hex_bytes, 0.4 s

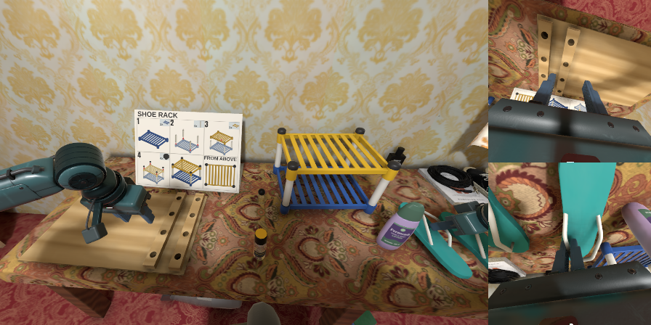R 564 495 347, -11 88 46, -97 -1 -23, 5. L -260 400 306, 2 97 26, -100 0 7, 50. Base. Camera 562, 0 60 80, 100 0 0

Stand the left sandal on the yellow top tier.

4C07984E87FE7F57F0FEF8008008008008008008C4800800800
